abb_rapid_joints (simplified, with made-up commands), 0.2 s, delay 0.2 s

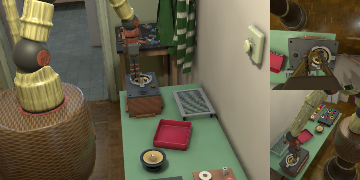R joints -42 27 35 86 1 31 -136, 459 393 183, 0 1 -100, 5 100 1, 20. Torso joints 371. Base. Camera 187 -1089 956, 15 85 -50, 97 -22 -7
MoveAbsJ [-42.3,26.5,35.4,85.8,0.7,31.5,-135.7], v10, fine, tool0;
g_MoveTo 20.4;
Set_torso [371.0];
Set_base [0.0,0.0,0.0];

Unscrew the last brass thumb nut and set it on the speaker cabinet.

MoveAbsJ [-40.3,21.8,38.6,92.7,0.1,26.9,-118.6], v150, fine, tool0;
g_MoveTo 0.0;
Set_base [0.0,0.1,0.0];
